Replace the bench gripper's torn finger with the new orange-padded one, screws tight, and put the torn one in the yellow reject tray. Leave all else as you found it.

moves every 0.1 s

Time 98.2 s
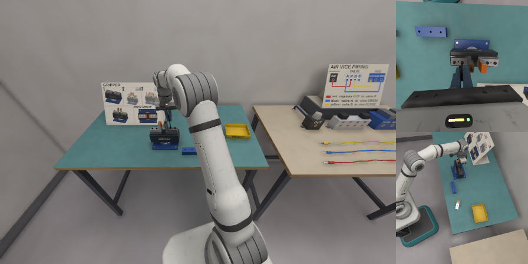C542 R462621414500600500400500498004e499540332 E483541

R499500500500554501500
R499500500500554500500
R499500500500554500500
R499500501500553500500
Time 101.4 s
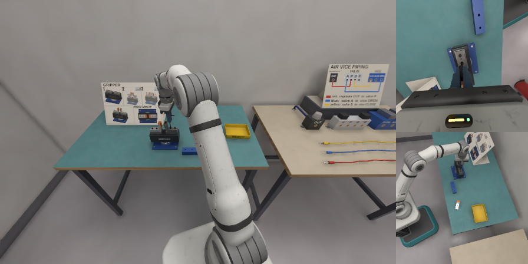C542 R463623415499600500497500400004e500540332 E483541

R500501501499445499500
R500501501500445500500
R500501500500446500500
R500501500500446500500
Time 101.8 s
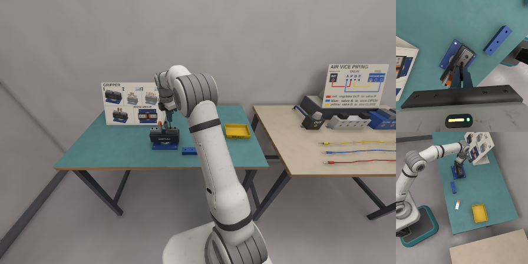C542 R462623415499600499571500429004e499541333 E483541

R499501500500445500500
R499501500500445500500
R499501500500445500500
R499500500500450500500
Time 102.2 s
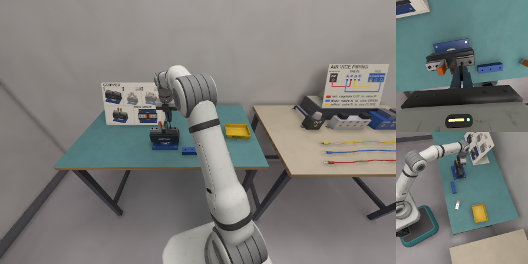C542 R462623415500600498600500503004e499541334 E483541

R500497500
R500493500500502500500
R501494500500526500500
R501498500500540500500
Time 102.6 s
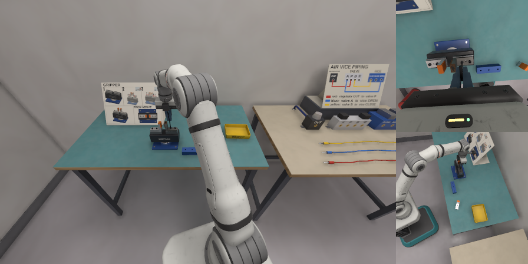C542 R462621415500600498600500492004e499541333 E483541

R501500500500545500500
R501500499500546500500
R501500499500546500500
R501500499500543500500
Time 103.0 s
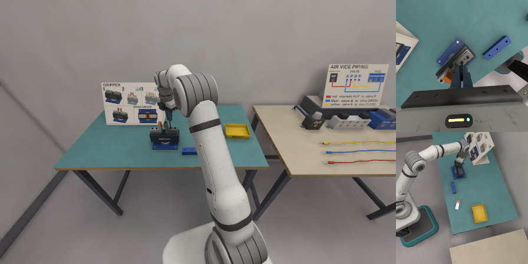C542 R463622415499600499572499430004e499540333 E483541

R500503500500527500500
R500505500
R500504500
R500502499500500500500
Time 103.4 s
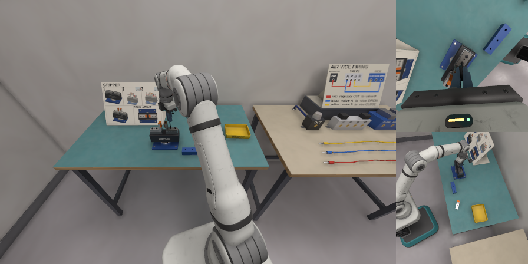C542 R463623415499600499560499420004e499541333 E483541

hold
hold
R500501500
R500501500500497500500
R500501500500481500500
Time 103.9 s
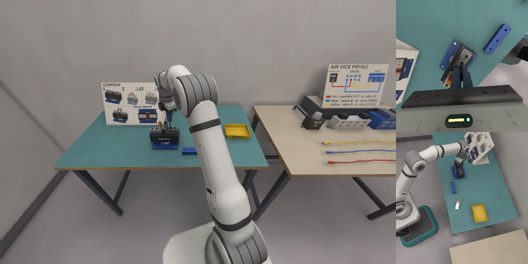C542 R462623415499600499561500421004e499541333 E483541

R500501500500468500500
R500501500500481499500
R500501500500500499500
R500501500500506500500
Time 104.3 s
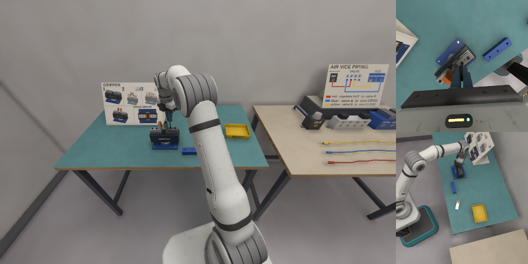C542 R462623415500600499578499438004e499541333 E483541

hold
hold
R500497500
R502494499500501500500
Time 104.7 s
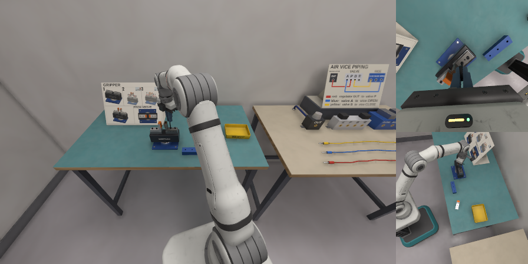C542 R462623415500600499577500436004e499541333 E483541

R510491495500505500500
R519491490500511500500
R526498486500515500500
R529507484499517500500
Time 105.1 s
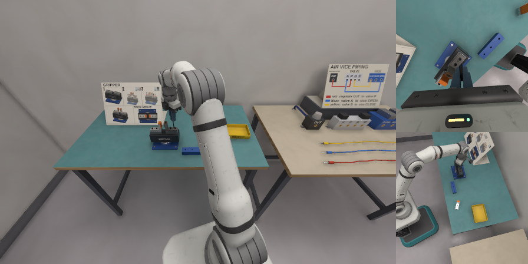C542 R470620411499600499567500426004e503536329 E483541

R530512484499517500500
R531513485500517500500
R531512484500517500500
R531512484500518499500
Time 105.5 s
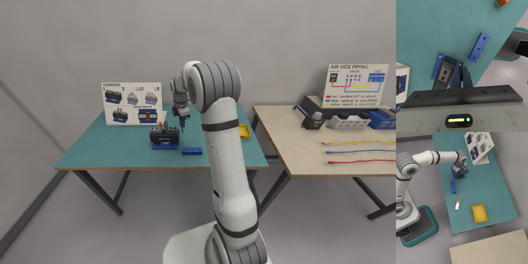C542 R483626404499600499545499411004e510531323 E483541

R530513485500518499500
R530513485500517500500
R531512484500517500500
R530513484500517500500
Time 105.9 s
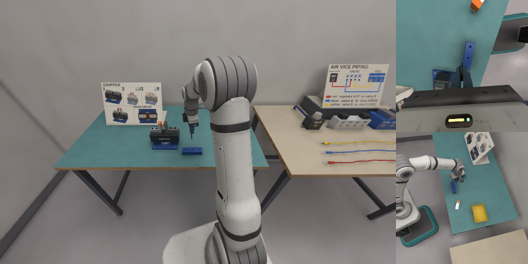C542 R496631397499600499520499402004e515527319 E483541

R528517485500516500500
R525521487499514499500
R515520493499509499500
R505515498
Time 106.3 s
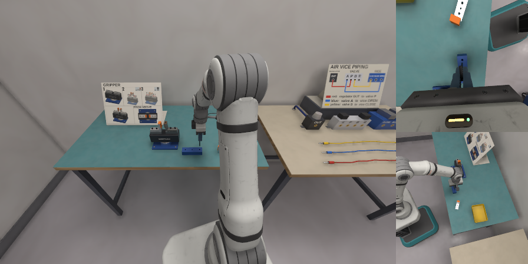C542 R506640392499600498500498400004e519527318 E483541

R500508500
hold
hold
hold
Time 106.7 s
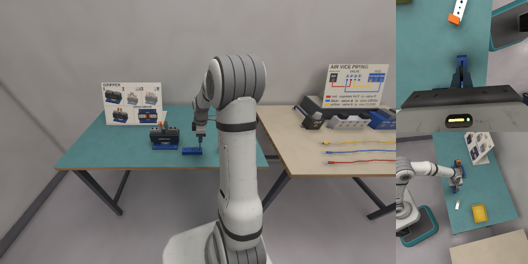C542 R506642392499600499500499400004e519527319 E483541

R500507500
R500513499
R499512500
R499507500501500500500
